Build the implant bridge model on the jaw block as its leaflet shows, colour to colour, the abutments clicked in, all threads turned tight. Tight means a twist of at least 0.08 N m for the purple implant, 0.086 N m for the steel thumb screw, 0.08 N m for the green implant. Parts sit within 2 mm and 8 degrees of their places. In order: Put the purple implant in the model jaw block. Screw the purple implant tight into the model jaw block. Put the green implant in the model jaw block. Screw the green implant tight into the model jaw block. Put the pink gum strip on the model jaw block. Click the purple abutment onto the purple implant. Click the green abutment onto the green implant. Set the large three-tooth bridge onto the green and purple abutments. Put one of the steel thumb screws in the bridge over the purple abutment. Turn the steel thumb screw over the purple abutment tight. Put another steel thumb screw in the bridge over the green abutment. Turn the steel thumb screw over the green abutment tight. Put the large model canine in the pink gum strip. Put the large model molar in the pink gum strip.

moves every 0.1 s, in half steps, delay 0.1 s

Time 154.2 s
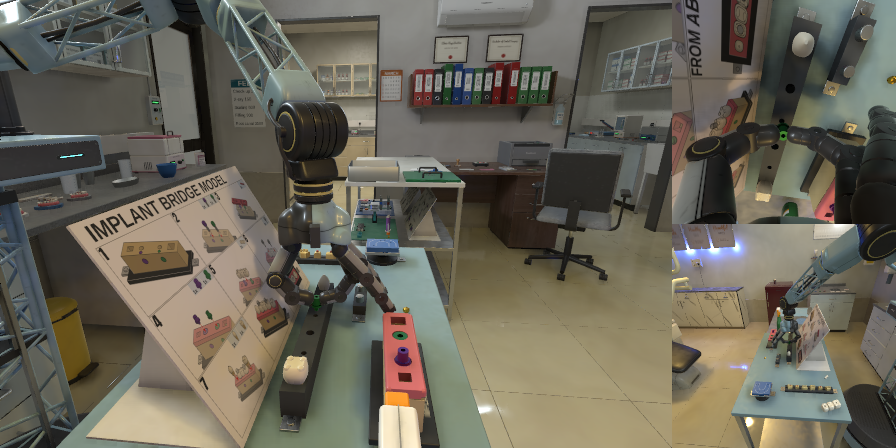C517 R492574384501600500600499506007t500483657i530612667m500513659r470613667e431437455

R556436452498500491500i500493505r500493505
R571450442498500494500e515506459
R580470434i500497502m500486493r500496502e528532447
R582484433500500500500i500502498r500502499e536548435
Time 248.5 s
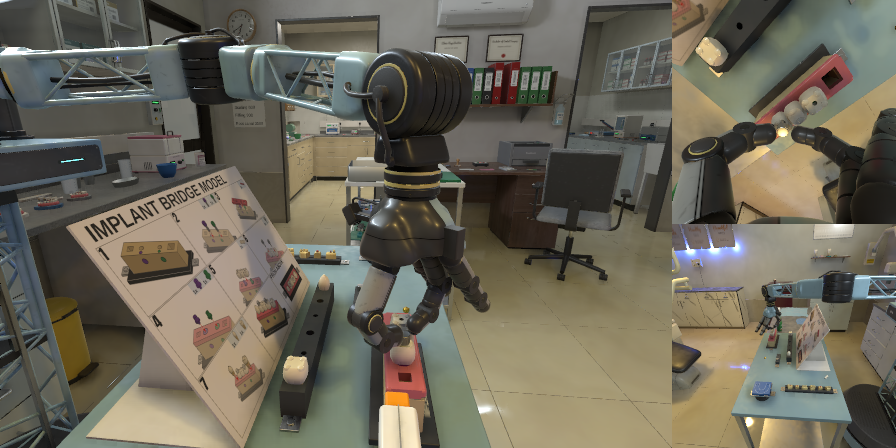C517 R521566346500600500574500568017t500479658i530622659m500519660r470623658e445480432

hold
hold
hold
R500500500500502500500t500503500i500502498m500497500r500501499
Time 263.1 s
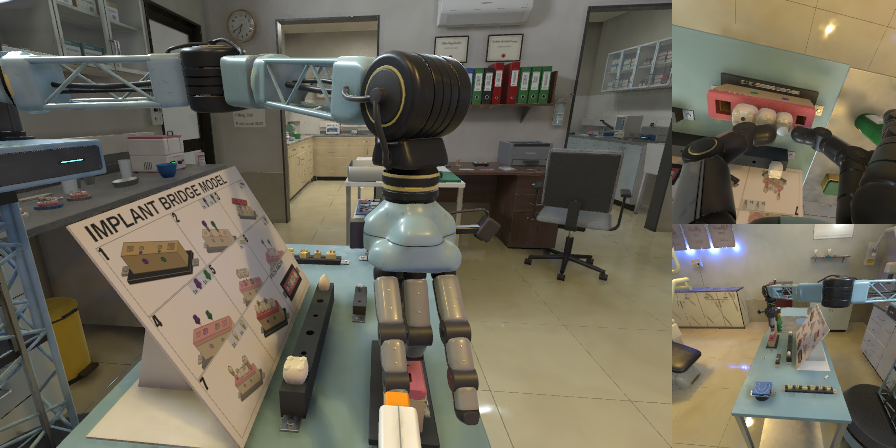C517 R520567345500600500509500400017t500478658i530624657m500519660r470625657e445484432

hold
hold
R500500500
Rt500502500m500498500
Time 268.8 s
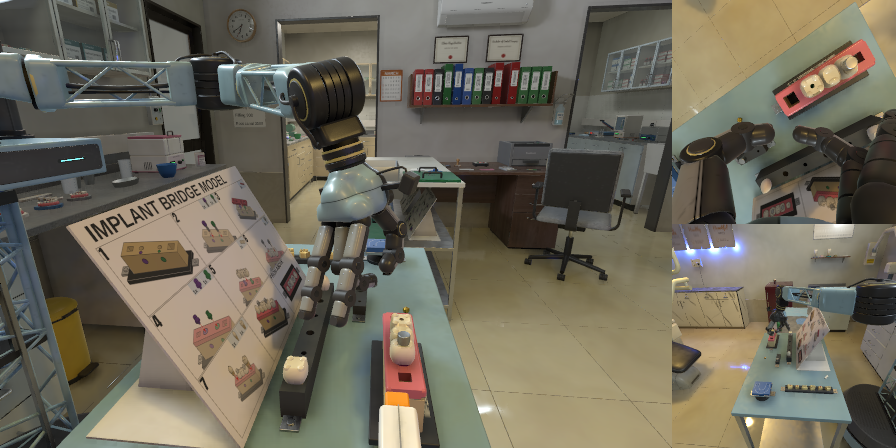C517 R516561377528596495440513421021t500476658i530625657m500521660r470625657e432483475

R493508551481432503500e482526537
R495512549483432504500e480524533
R495512549483432504500e482520528
R493514551482430507500e481522527
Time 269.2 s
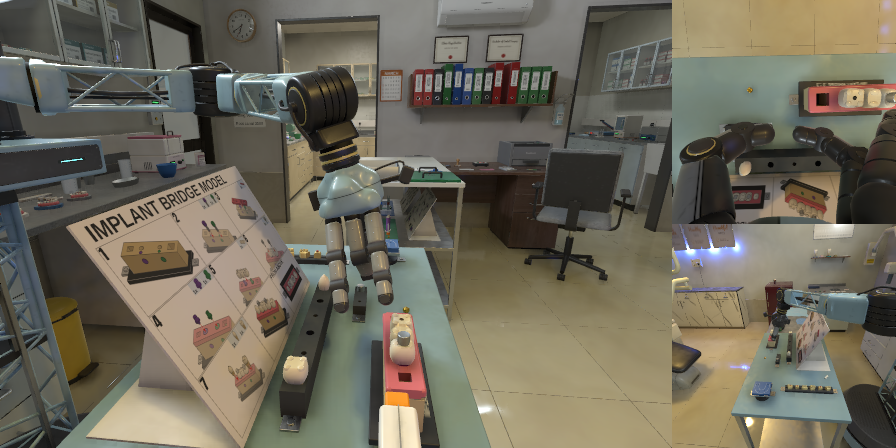C517 R515562388529596496487499401021t500476658i530625657m500521660r470625657e427487484

R493514551484430511500e486526520
R496518551487430516500e489520515
R496522551489428520500e497522503
R497518552490426522500e498516501
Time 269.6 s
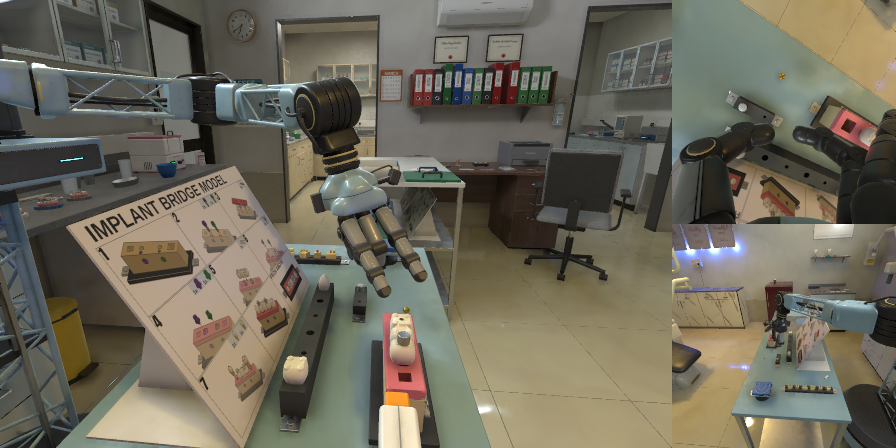C517 R514566399523597498539489409021t500476658i530625657m500521660r470625657e424492489

R496526554492426525500e500520497
R496534551495430522500e502522496
R498534544497438518500e502518496
R496538530499456514500e502526493
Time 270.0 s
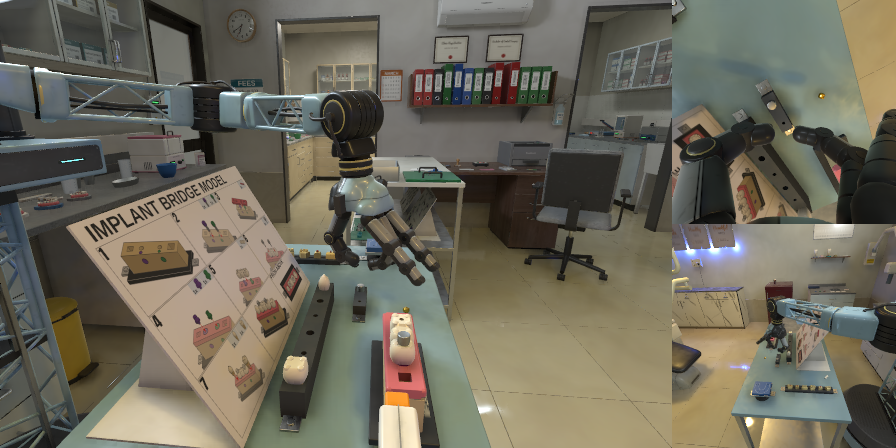C517 R513571410507600499583494444021t500476658i530625657m500521660r470625657e423497489

R499534517501476507500e502522493
R501524507503490503500
hold
R500500500
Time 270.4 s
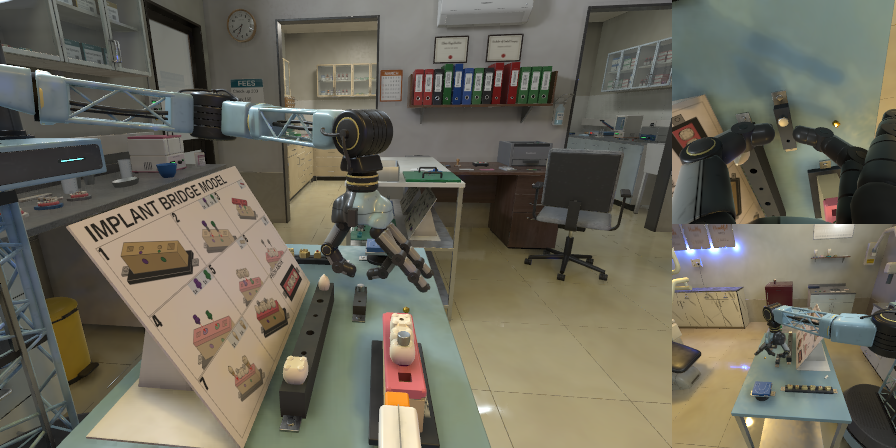C517 R512578415500600500593500464021t500476658i530625657m500521660r470625657e423501488

hold
hold
R500508500
R499520498
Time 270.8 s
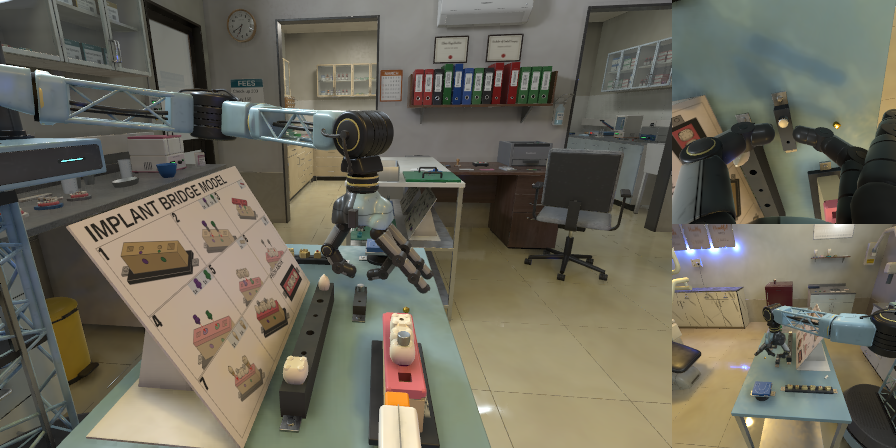C517 R513579415500600500593500464021t500476658i530625657m500521660r470625657e423501488

R499526498
R500524500
R500516500
hold
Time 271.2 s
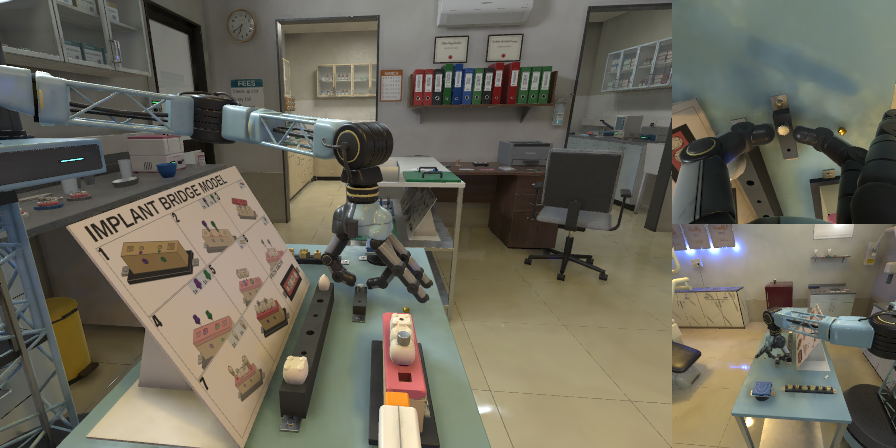C517 R512584415500600500593500464021t500476658i530625657m500521660r470625657e423503487

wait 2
R500500500t500503500m500497500
Rt500505500m500495500
Rt500505500m500494500
Rt500504500m500494500
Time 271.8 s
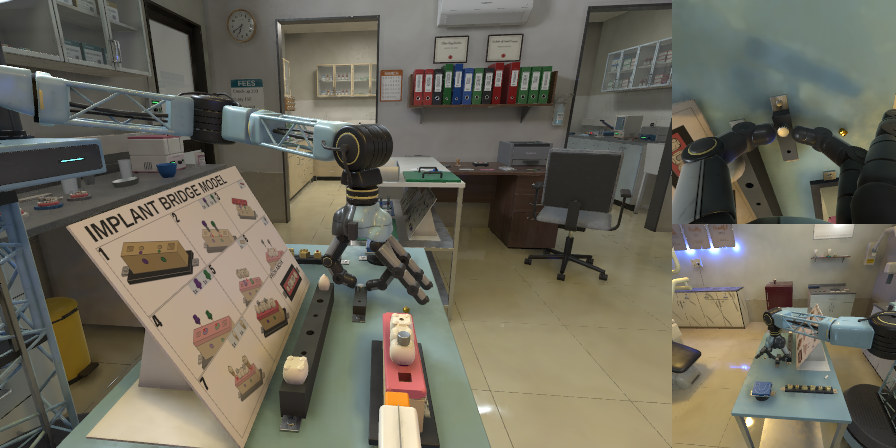C517 R512584415500600500593500464017t500479658i530625657m500519660r470625657e423503487

Rt500504500m500494500
Rt500499499m500499499
Rt500500498i500499501m500497497r500498501
R500502500t500502498i500495504m500494496r500494505
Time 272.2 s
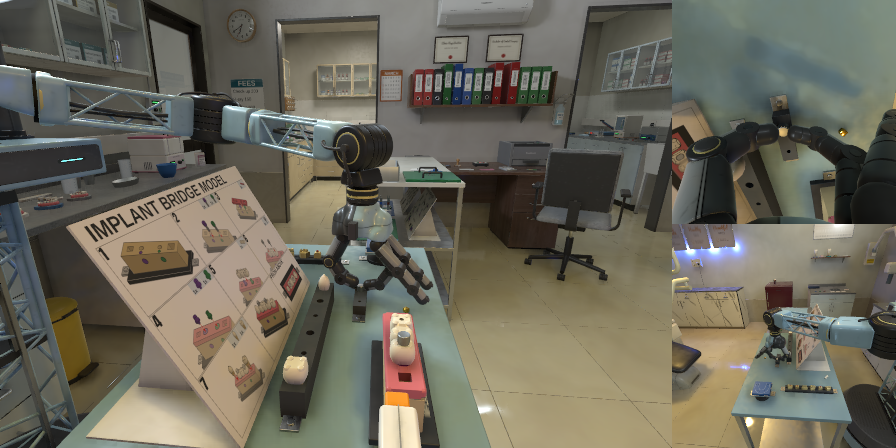C517 R512584415500600500593500464010t500482659i530625657m500515661r470625657e423503487

Rt500504497i500491507m500493496r500493506
Rt500504498i500492506m500494497r500492506
R500498500t500505498i500492506m500494497r500492506
R500488500i500492505r500492506e500504500
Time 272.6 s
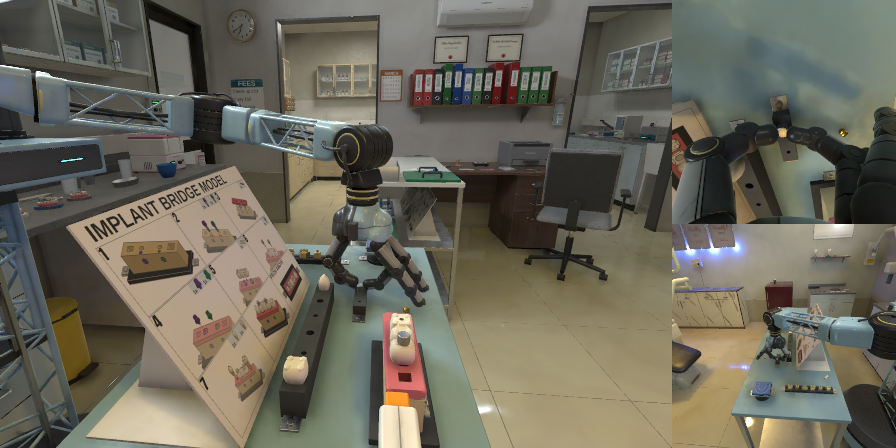C517 R512584415500600500593500464009t500481657i530617663m500513659r470617663e423503487

R499476498i500492505m500493497r500492505
R499470498t500503499i500492505m500495499r500492505
R500470500i500493504m500496499r500494504
R500482500t500503498m500495498r500495503
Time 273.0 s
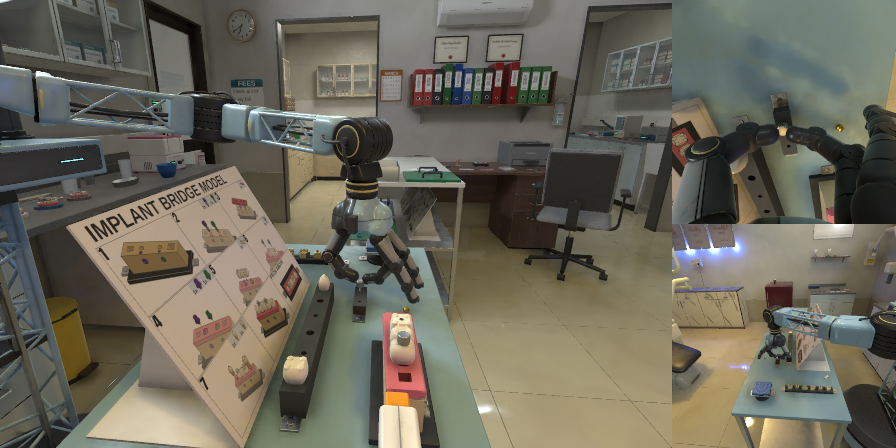C517 R512580415500600500593500464007t500482657i530607670m500512660r470607670e423502488

Rt500505498i500496502m500494497
Ri500496502m500493497r500497501
Ri500495503r500496502
R500496497t500505497i500495503r500495502
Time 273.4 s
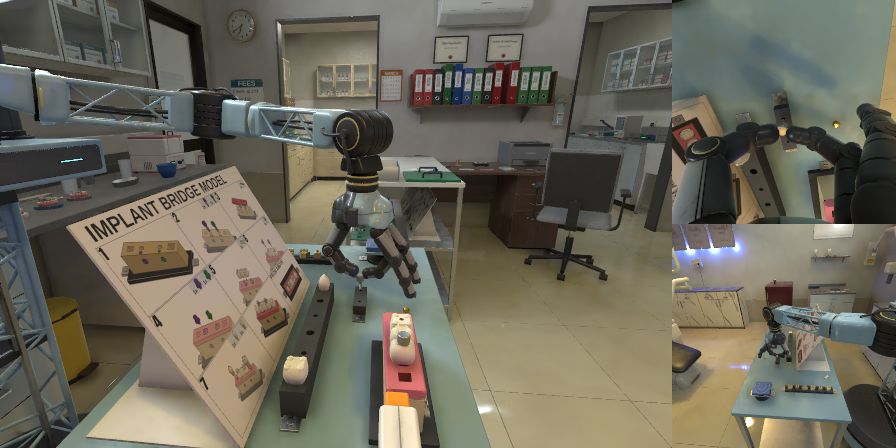C517 R512578415500600500593500464007t500482658i530601673m500512660r470602673e423500488

R502478493499494498500i500496502r500495502
R501458483499484493500e500488503
R503442461497466484500e500486503
R508438435493452477500e505482496
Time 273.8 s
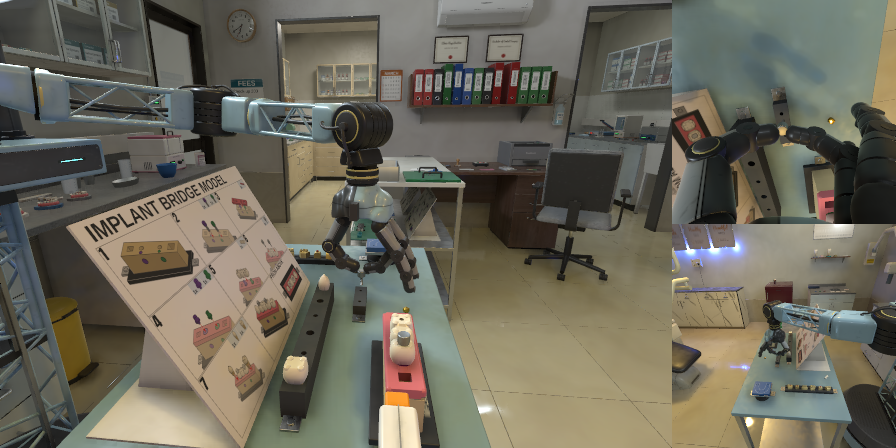C517 R513574413502600500595498469007t500482658i530596676m500512660r470596675e423498488

R512444419492442478500e513486484
R513454410489436484500i500499500r500499501e521512466
R516464408485434492500e533520446
R517470406486434499500e538508433
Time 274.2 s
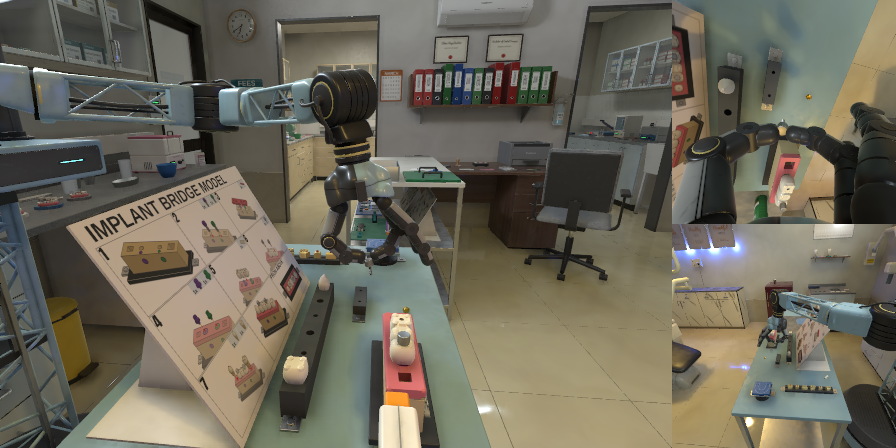C517 R515562397518598498598483511007t500482658i530595676m500512660r470596676e426497484

R518476401488434508500e546500413
R519480397490434516500e551496393
R521488398494440524500e552490376
R519498402500448524500e548476369
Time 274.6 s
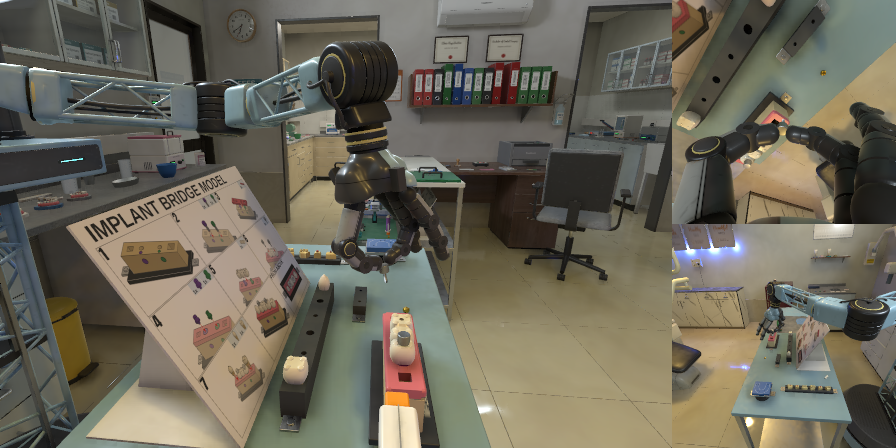C517 R519556376513599498581491558007t500482658i530594676m500512660r470595676e436498466

R514508425502464517500
R508514454502480509500
R503514482
hold
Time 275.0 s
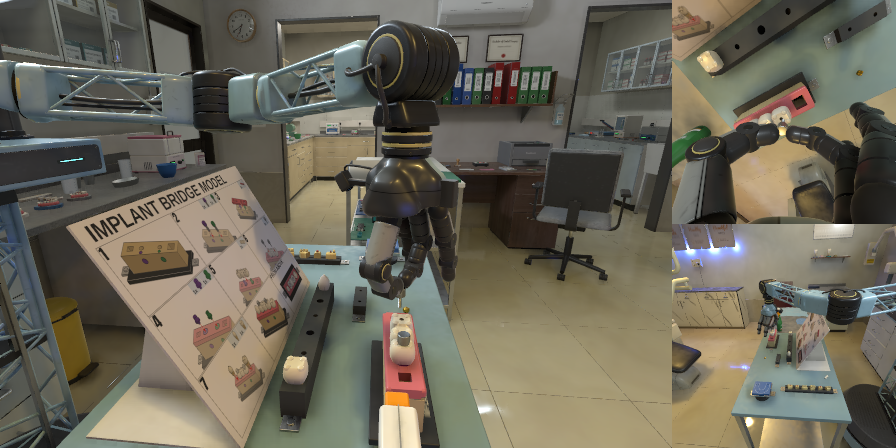C517 R522557360500600500561500579007t500482658i530594676m500512660r470595676e443495444

hold
R501500502499500498500
hold
hold
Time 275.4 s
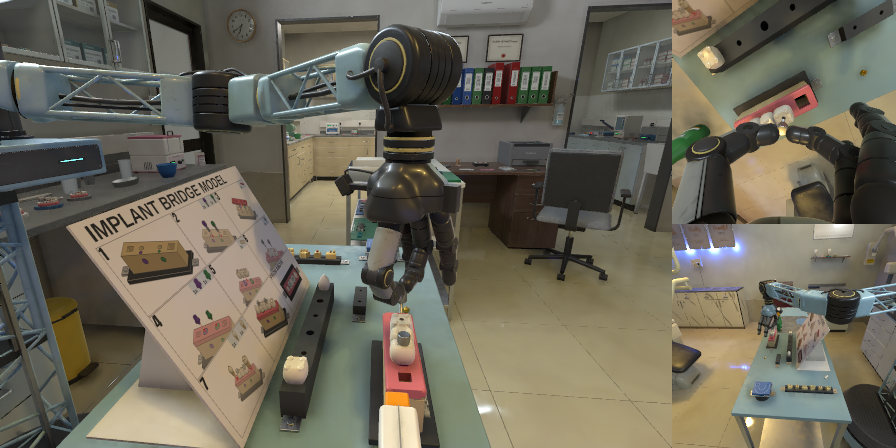C517 R522558359500600500561500579007t500482658i530594676m500512660r470595676e443495443

R498502501
R500508500
R500512500
R500510500
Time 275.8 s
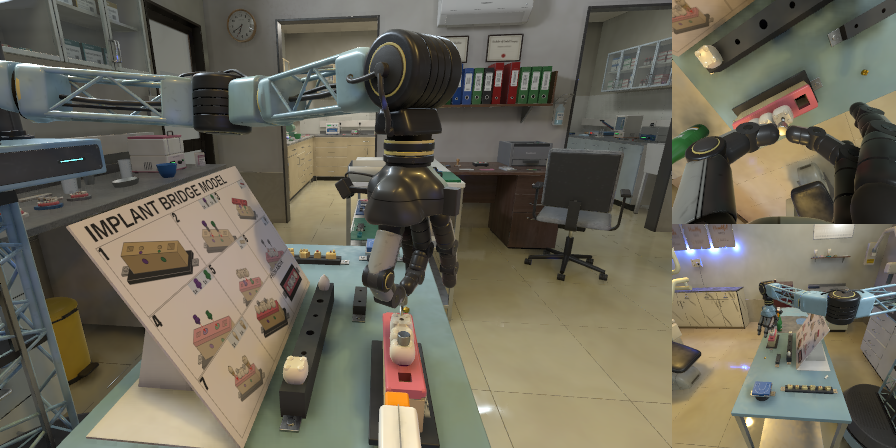C517 R522560359500600500561500579007t500482658i530594676m500512660r470595676e443495444

R500510500
R500510500
R500512500
R500510500
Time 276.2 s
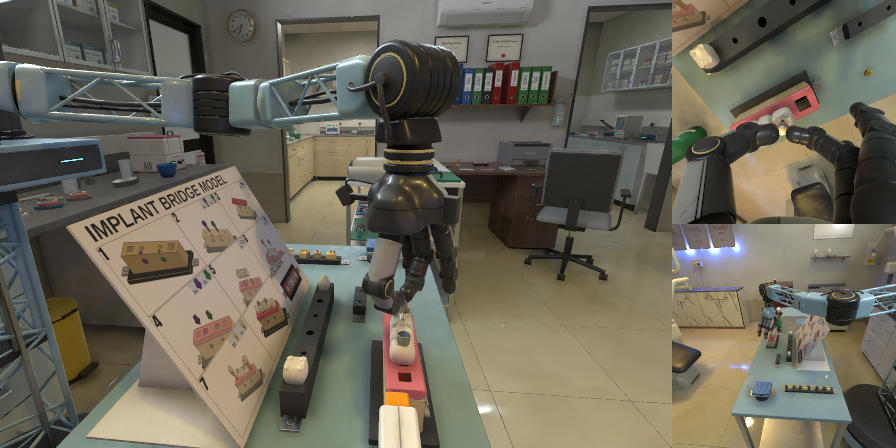C517 R522562359500600500561500579007t500482658i530594676m500512660r470595676e443496444

R500510500
R500510500
R500510500e500514497
R500510500
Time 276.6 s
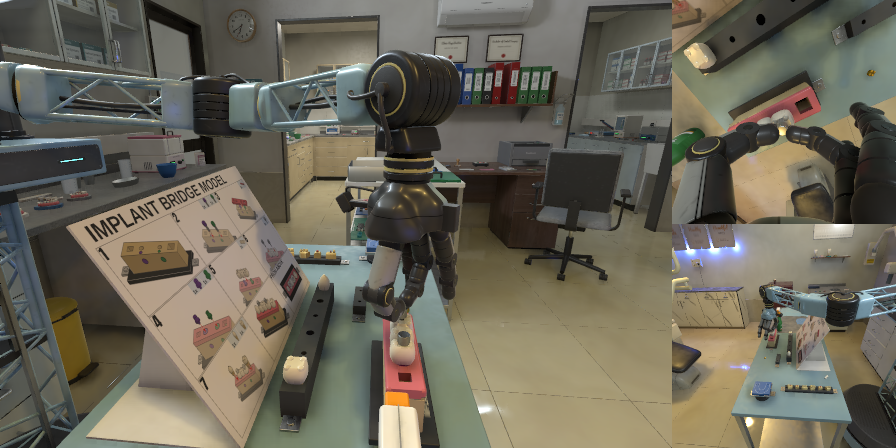C517 R522564359500600500561500579007t500482658i530594676m500512660r470595676e443497444

R500500500
hold
hold
hold
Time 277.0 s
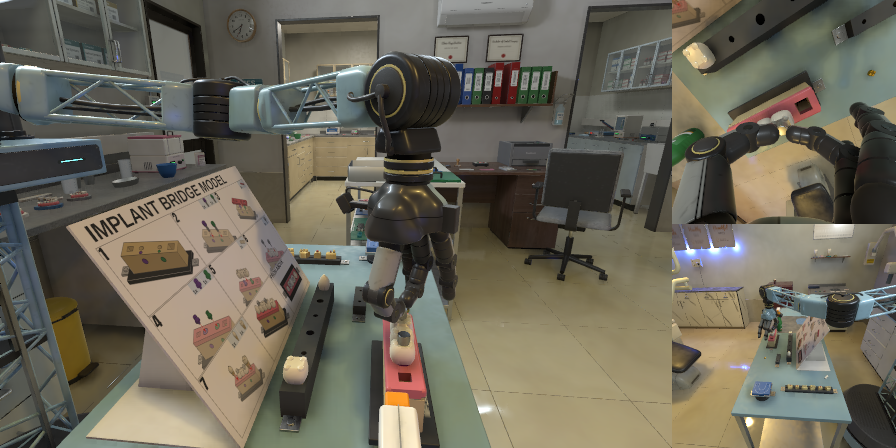C517 R522564359500600500561500579007t500482658i530594676m500512660r470595676e443498444

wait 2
R499500498500502500500
R499502498500514500500
R502502499500532500500t500505498m500494498
R502504499500552500500
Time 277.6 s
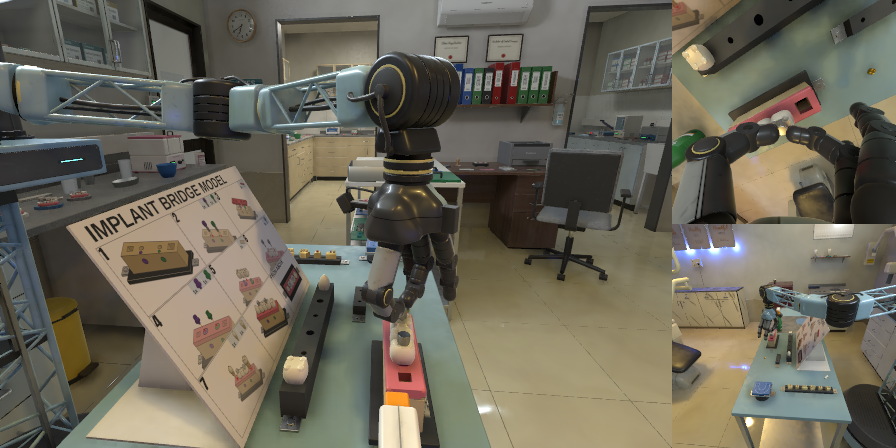C517 R522564359500600500564500577007t500482658i530594676m500512660r470595676e443498444

R500504497500564500500t500504498i500501500m500495498r500501499e502500496
R500504497500570500500i500502499r500502499
R500506497500572500500i500503499r500503499e502500496
R500506497502574499500i500503499r500503498
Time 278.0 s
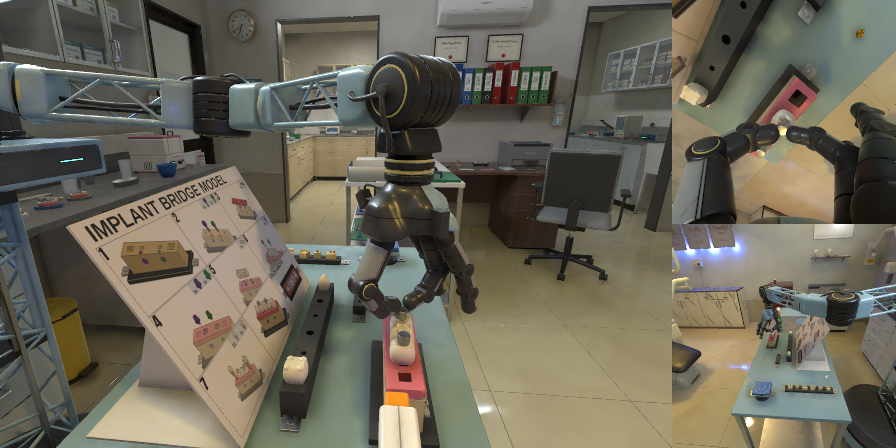C517 R523564359500600500591500542007t500482658i530595676m500513660r470596676e443497443

R500504497502574499500i500504499r500503498e502500496
R500504497500572500500i500503499
R500506497500572500500i500502499m500495498r500503499
R499506498500572500500i500501499e502496499
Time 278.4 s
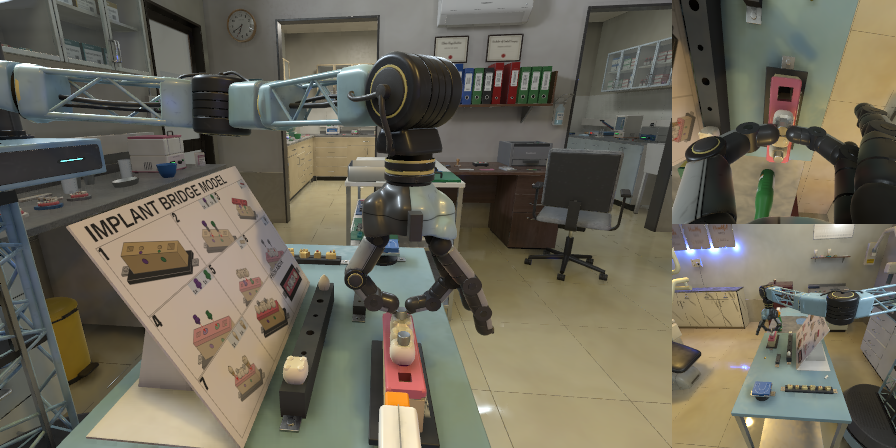C517 R523564359500600500599500489007t500482658i530600674m500513660r470599674e443496443

R497504497500572500500e500504500
R499504498500572500500
R497504497500574500500e498502501
R497504497500574500500
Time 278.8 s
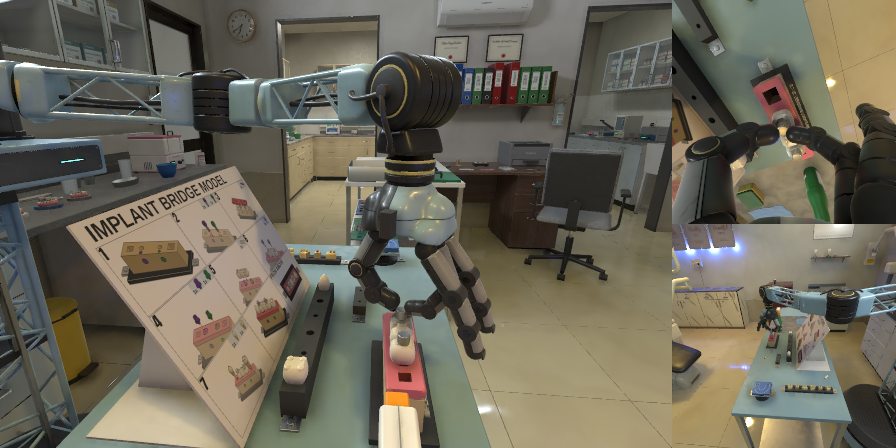C517 R523565359500600500579500439007t500482658i530601673m500513660r470601673e443495443

R497504497500572500500i500501499r500501499e500498500
R497504497500572500500
R499504498500572500500e498504501
R497504500500572500500
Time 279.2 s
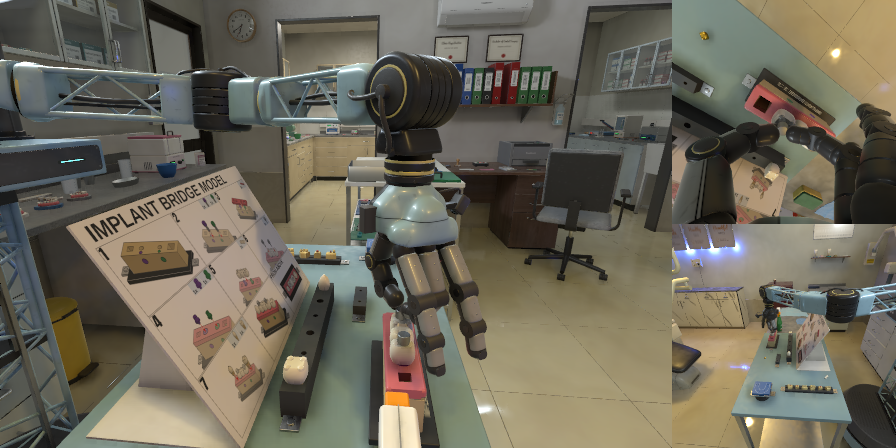C517 R522565359500600500536500407007t500482658i530602673m500513660r470602673e443494443

R497504500500572500500e498498504
R497504500500572500500
R497504500500572500500e500504500
R497504500500574500500
